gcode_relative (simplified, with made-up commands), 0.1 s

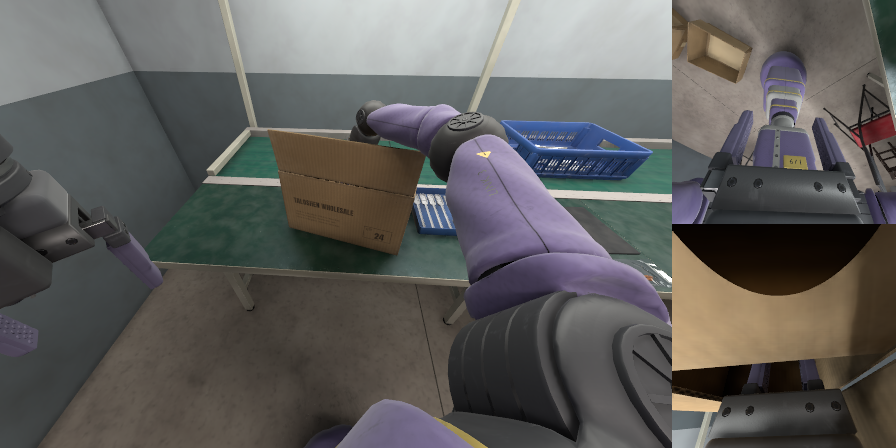R 468 -389 155, 27 15 -95, -49 87 0, 28. L 304 30 317, 0 0 -100, 0 -100 0, 68. Camera 119 -57 476, 55 -48 -69, -66 -75 0

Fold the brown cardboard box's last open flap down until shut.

T1 G91 G1 X0.2 Y0.4 Z0.1
T2 G91 G1 X0.1 Y0.5 Z0.0
